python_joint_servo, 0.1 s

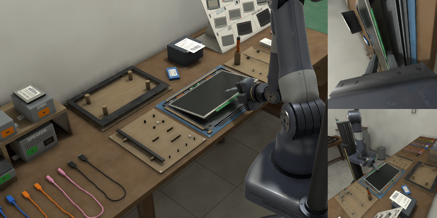R joints 43 40 137 -35 -58 92, 397 -163 844, 86 -13 -50, -49 8 -87, 29. Torso joints 440. Camera -263 1010 1816, 51 -61 -60, -80 -60 -7
arm.servo_j([0.747, 0.704, 2.393, -0.612, -1.015, 1.605])
arm.gripper.move(0.029)
torso.move(0.440)

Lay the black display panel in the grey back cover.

arm.servo_j([0.696, 0.601, 2.356, -0.644, -0.746, 1.720])
